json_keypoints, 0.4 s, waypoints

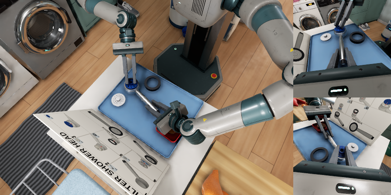R 598 56 65, 57 62 -54, 73 -68 0, 22. L 609 191 26, -6 -82 -58, -100 7 0, 26. Base. Camera 836 433 806, -28 -33 -90, -70 71 -4
{"right": {"points": [529.0, -18.2, 130.4, 582.0, 70.1, 65.3, 613.2, 41.3, 65.4]}, "left": {"points": [616.0, 288.4, 95.3, 585.8, 192.2, 26.3, 631.6, 188.9, 26.3]}, "base": [0.0, 0.0, 0.000]}

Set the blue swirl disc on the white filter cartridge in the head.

{"right": {"points": [530.7, -16.8, 130.7, 589.9, 61.5, 61.0, 604.6, 47.9, 61.0]}, "left": {"points": [615.8, 288.4, 95.7, 598.6, 191.3, 26.6, 618.7, 189.8, 26.6]}}
